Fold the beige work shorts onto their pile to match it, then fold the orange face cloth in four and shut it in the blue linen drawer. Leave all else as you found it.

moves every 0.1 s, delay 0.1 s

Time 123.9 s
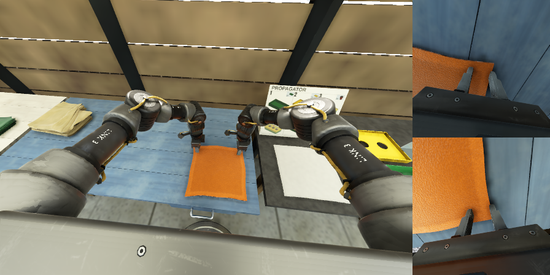C552 R552675366500600500508500600037e582570326 L491675370500600500508500600036e452571337 E505552

R500504499499500500493 L500504499500500500493
R500504498500500500490e500498501 L500504498500500500490
R500504497 L500504496
R500504497500500500490 L499503497500500500491
R500504496 L499503497
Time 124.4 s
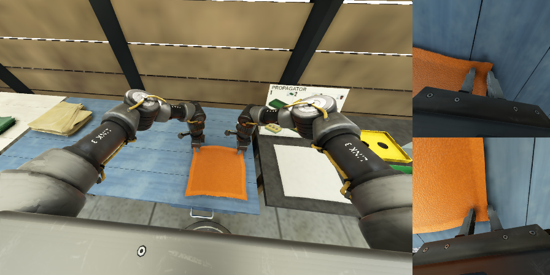C552 R552674365500600501508499600019e582568326 L491675369500600500508500600019e451570338 E505552

R500504496499500500496 L499504498500500500495
R500504495 L499503497
R501504496499500500494 L499503496499500500494
R501504495 L498503496
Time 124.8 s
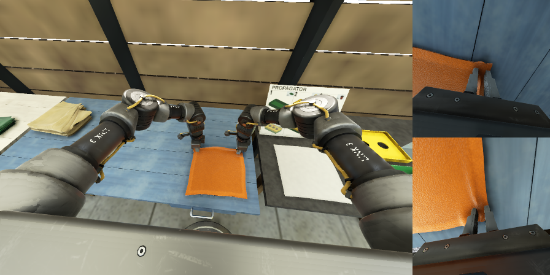C552 R552674364500600500508500600011e583567326 L491675368501600500508500600009e450570338 E505552

R501504496500500500497 L498503497499500501497
R501504495 L498503496500500501500
R501504496
R501504496 L498503497
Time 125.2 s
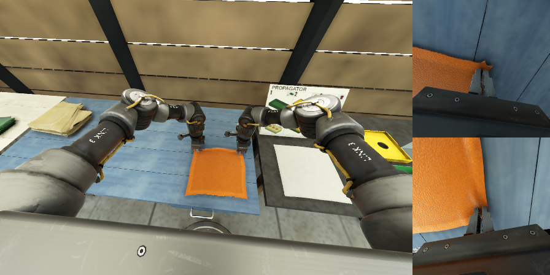C552 R551674363500600501508499600006e584567326 L491675367500600501508499600004e449570338 E505552

hold
L498503498
hold
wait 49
R501500497 L498499498
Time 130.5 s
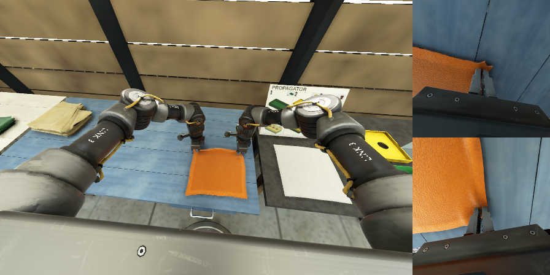C552 R551674362500600501508499600006e585567326 L491675366500600501508499600004e449570338 E505552

R501496496500500500500 L498495498501500500500
R501491497502500500500 L498491498502500500500
R501487497503501499495 L499487497503500500500e492487503
R501484496503501499500 L499484496503500500500
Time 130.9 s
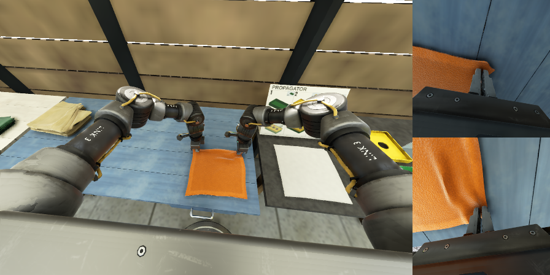C552 R551671361500600503508497600006e588565325 L491671365501600503508497600004e446567338 E505552

R501484494503500499500 L498483495503499500500
R501484493503500499500 L498484493504499500500
R500483492504500500500 L498484492504500500500
R500484490504500500500 L498485490504500500500
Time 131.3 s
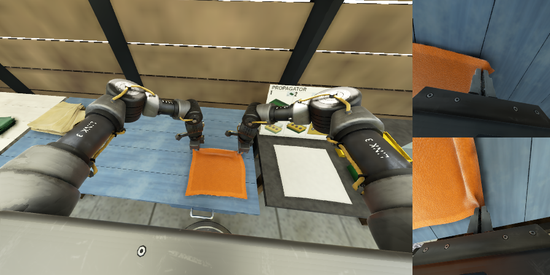C552 R551665358500600508508492599004e592560325 L490665362501600508508492599004e441562339 E505552

R500485489504500499500 L499485489504500500500
R500487488504500499500 L499487488504500500500
R500489488504500499500 L498489488503500500500
R500491489503500499500 L498491488503500500500
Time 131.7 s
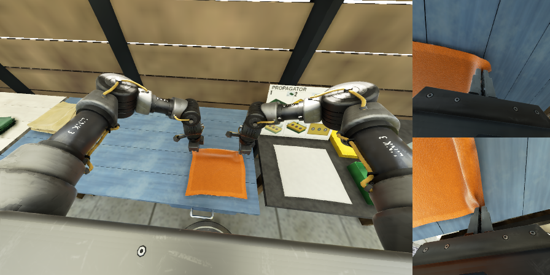C552 R551660354501599513508487599004e596557324 L490660358502599513508487599004e438559340 E505552

R499493489503500499500 L498492489503500500500
R499494490 L499494490
R500496492502500500500 L499496492502500500500
R501498496 L499498495
